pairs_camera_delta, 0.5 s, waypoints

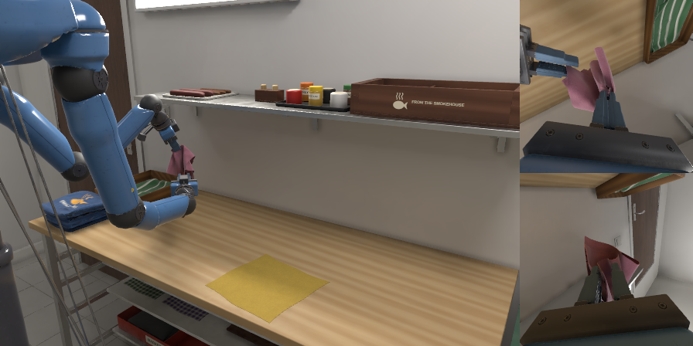R -292 18 1623, -18 -39 90, -98 7 -16, 22. L -323 -100 1619, 23 60 77, -41 -65 63, 3. Base. Camera 724, -2 -95 -30

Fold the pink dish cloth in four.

R: position x=+1 y=-1 z=+3 grip=-14 | L: position x=+0 y=+0 z=+0 rotation rx=+0.0 ry=-0.1 rz=-0.1 grip=-3 | base forward=+0 left=+0 turn_left=+0.0
